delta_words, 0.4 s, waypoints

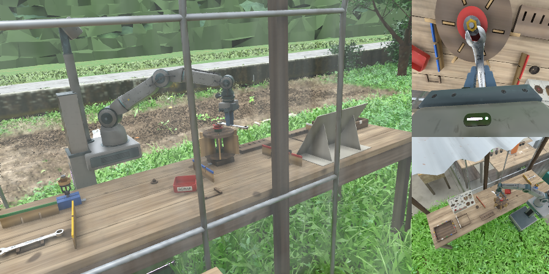R 95 420 1598, 0 100 0, 74 0 67, 18. Base. Camera 1464, -3 29 96, 100 9 0

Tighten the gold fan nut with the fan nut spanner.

R left 11 up 1 near 9 cw 8 tipleft 1 close 18 B500500500
